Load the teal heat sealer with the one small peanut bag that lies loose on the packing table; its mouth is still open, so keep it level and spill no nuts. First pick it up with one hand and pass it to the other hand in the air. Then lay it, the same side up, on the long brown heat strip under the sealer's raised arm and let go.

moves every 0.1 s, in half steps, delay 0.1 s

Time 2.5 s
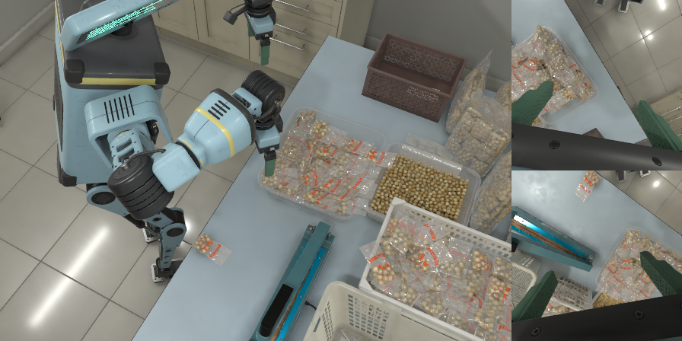C558 R503746417500600500469500595110e446703366 L501748508500600500469500595110e462720568

hold
R490518497500508503500 L494516491500510497500e497498508
R480544493498516506494 L490538483500522493494e496496512
R468574487497526510500 L484564471503538490500e496498512
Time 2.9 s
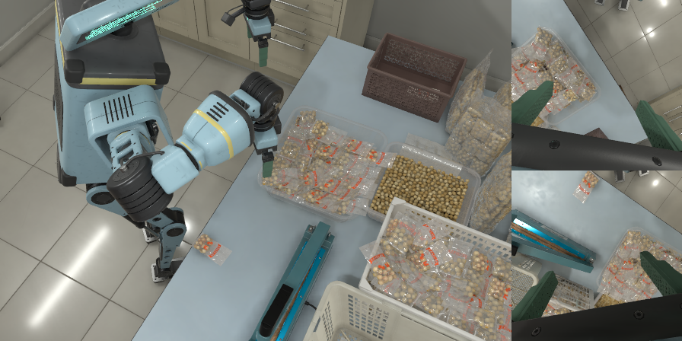C558 R500751416498600499475500597107e445705364 L500752506502600500477500597110e461720570

R456594483497534515493 L478582462502550487490e501510508
R450608481499538519500 L476596458500556486500
R448610483499540519495 L476600458497558483496
R448610483500540517500 L476600458494560484500
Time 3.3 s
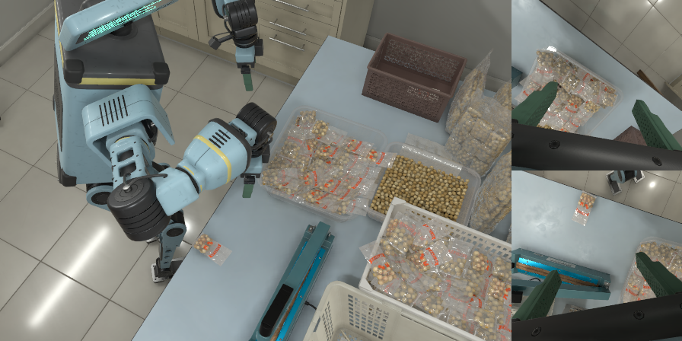C558 R491773412485599500503500600095e443715358 L494772497513599498517500598096e463726571

R447610482503540517496 L474600457494560484495
R447612482504538518500 L474600457493558485500
R447612482503536517496 L474602454492558487497
R449612488502532514500 L474606454492552487500
